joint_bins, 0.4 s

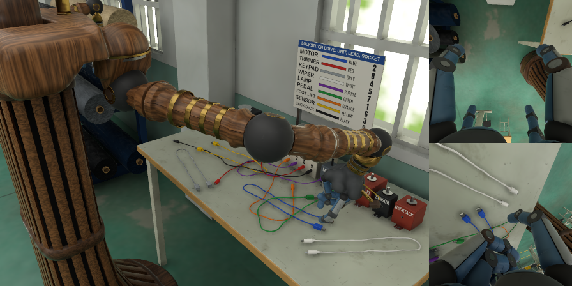R joints 81 88 -107 79 110 -89 -134, 509 -641 912, -26 33 -91, -57 71 42, 0, tips 0 33 125, 35 0 179, 0 -29 68, -35 0 179. L joints 107 95 -76 115 100 -100 142, 400 649 1162, 0 0 -100, 67 -74 0, 195, tips 0 110 179, 110 0 179, 0 -110 179, -110 0 179. Torso joints 342. Base. Camera -351 -1149 1640, 57 69 -45, 77 -64 -2

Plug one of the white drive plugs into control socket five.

132 121 119 129 114 132 107 0 128 128 128 128 128 128 128 128 128 128 128 128 128 128 128 127 128 128 128 255 128 128 128 128 128 128 128 128 128 128 128 128 127 128 128 128
